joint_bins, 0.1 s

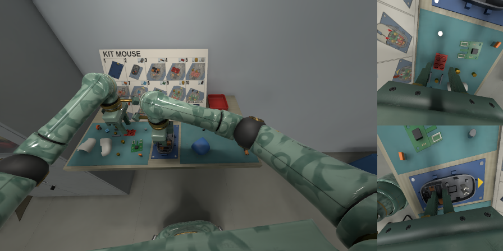R joints 71 -1 -72 81 102 -127 34, 461 63 30, 1 1 -100, 100 -9 1, 13. L joints 61 31 -44 88 109 -140 -3, 544 234 48, 0 0 -100, -100 9 0, 42. Torso joints 279. Base. Head -6 51. Camera 165 -8 487, 63 -7 -77, -11 -99 0

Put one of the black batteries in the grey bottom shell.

128 128 128 128 127 128 127 7 128 128 128 128 128 128 128 97 128 128 128 128 128 128
